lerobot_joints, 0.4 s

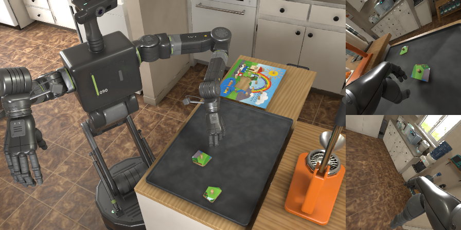R joints 124 46 -80 74 -107 104 -136, 531 -350 459, 0 0 -100, 92 -39 0, 96, tips 15 -12 123, 21 106 124, 4 106 125, -13 107 122, -28 104 102. L joints 83 72 -93 120 62 -49 33, 441 265 71, 0 1 -100, -91 41 0, 27, tips 15 -26 124, 23 -68 126, 6 -68 125, -10 -40 66, -22 -40 59. Torso joints 298. Base. Camera 1195 -278 1102, -66 32 -68, 51 86 -8
{"right_j1.pos": 123.8, "right_j2.pos": 46.2, "right_j3.pos": -79.5, "right_j4.pos": 74.4, "right_j5.pos": -106.5, "right_j6.pos": 103.6, "right_j7.pos": -135.9, "right_grip.pos": 100, "right_thumb_x.pos": 14.9, "right_thumb_y.pos": -12.0, "right_thumb_z.pos": 123.1, "right_index_x.pos": 21.1, "right_index_y.pos": 105.6, "right_index_z.pos": 124.2, "right_middle_x.pos": 4.0, "right_middle_y.pos": 106.3, "right_middle_z.pos": 125.3, "right_ring_x.pos": -12.5, "right_ring_y.pos": 106.7, "right_ring_z.pos": 121.6, "right_little_x.pos": -28.1, "right_little_y.pos": 104.4, "right_little_z.pos": 102.2, "left_j1.pos": 82.7, "left_j2.pos": 72.1, "left_j3.pos": -93.1, "left_j4.pos": 119.8, "left_j5.pos": 61.6, "left_j6.pos": -48.7, "left_j7.pos": 32.8, "left_grip.pos": 28, "left_thumb_x.pos": 14.9, "left_thumb_y.pos": -25.9, "left_thumb_z.pos": 124.1, "left_index_x.pos": 23.2, "left_index_y.pos": -68.0, "left_index_z.pos": 125.7, "left_middle_x.pos": 6.0, "left_middle_y.pos": -68.2, "left_middle_z.pos": 125.2, "left_ring_x.pos": -9.8, "left_ring_y.pos": -40.0, "left_ring_z.pos": 65.9, "left_little_x.pos": -21.6, "left_little_y.pos": -39.6, "left_little_z.pos": 59.3, "t1.pos": 298.2, "forward.pos": 0.0, "left.pos": 0.0, "turn_left.pos": 0.0}

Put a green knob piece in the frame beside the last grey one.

{"right_j1.pos": 123.9, "right_j2.pos": 46.1, "right_j3.pos": -79.5, "right_j4.pos": 74.4, "right_j5.pos": -106.5, "right_j6.pos": 103.7, "right_j7.pos": -135.8, "right_grip.pos": 100, "right_thumb_x.pos": 14.9, "right_thumb_y.pos": -12.0, "right_thumb_z.pos": 123.1, "right_index_x.pos": 21.1, "right_index_y.pos": 105.6, "right_index_z.pos": 124.3, "right_middle_x.pos": 3.9, "right_middle_y.pos": 106.3, "right_middle_z.pos": 125.3, "right_ring_x.pos": -12.6, "right_ring_y.pos": 106.7, "right_ring_z.pos": 121.6, "right_little_x.pos": -28.2, "right_little_y.pos": 104.3, "right_little_z.pos": 102.2, "left_j1.pos": 82.9, "left_j2.pos": 62.9, "left_j3.pos": -95.3, "left_j4.pos": 113.6, "left_j5.pos": 73.2, "left_j6.pos": -42.6, "left_j7.pos": 11.4, "left_grip.pos": 29, "left_thumb_x.pos": 15.0, "left_thumb_y.pos": -25.2, "left_thumb_z.pos": 124.1, "left_index_x.pos": 23.3, "left_index_y.pos": -67.9, "left_index_z.pos": 125.7, "left_middle_x.pos": 6.0, "left_middle_y.pos": -68.0, "left_middle_z.pos": 125.2, "left_ring_x.pos": -9.8, "left_ring_y.pos": -39.9, "left_ring_z.pos": 65.9, "left_little_x.pos": -21.2, "left_little_y.pos": -39.6, "left_little_z.pos": 58.6, "t1.pos": 297.9, "forward.pos": 0.1, "left.pos": 0.0, "turn_left.pos": 0.0}
